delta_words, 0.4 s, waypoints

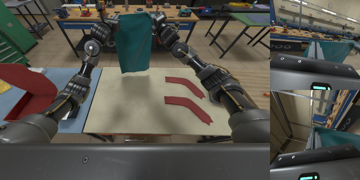R 109 209 683, -34 -14 93, 34 90 26, 3. L -113 208 681, 26 -4 96, 97 2 -26, 4. Base. Head 0 55. Camera 1563, 0 82 57, 100 0 0

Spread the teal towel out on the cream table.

R right 4 down 1 tipaway 0 open 1 L left 4 close 1 B500500500
